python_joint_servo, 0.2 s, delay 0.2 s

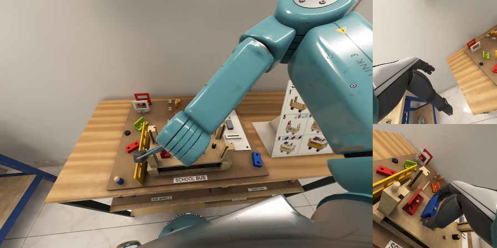R joints 119 14 -111 136 65 -91 135, 371 -56 120, 2 -1 -100, 98 -18 2, 51, tips 15 11 125, 24 77 125, 6 77 125. L joints 150 76 -94 113 97 -98 37, 403 367 392, 0 0 -100, -100 0 0, 96, tips 15 12 123, 21 -106 124, 4 -106 125. Torso joints 283. Base. Head -16 50. Camera 151 -22 484, 62 -18 -77, -28 -96 0
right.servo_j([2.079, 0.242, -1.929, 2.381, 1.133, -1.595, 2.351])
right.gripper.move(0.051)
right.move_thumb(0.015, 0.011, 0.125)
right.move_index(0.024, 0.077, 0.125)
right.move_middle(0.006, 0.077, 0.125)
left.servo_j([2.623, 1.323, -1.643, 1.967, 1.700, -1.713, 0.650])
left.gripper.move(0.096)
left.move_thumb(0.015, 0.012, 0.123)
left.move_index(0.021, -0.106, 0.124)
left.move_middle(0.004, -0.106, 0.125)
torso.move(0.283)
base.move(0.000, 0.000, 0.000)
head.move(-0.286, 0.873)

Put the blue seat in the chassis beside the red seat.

right.servo_j([2.071, 0.234, -1.933, 2.381, 1.132, -1.600, 2.364])
right.gripper.move(0.036)
right.move_thumb(0.016, 0.028, 0.123)
right.move_index(0.023, 0.068, 0.124)
right.move_middle(0.006, 0.069, 0.123)
head.move(-0.283, 0.872)
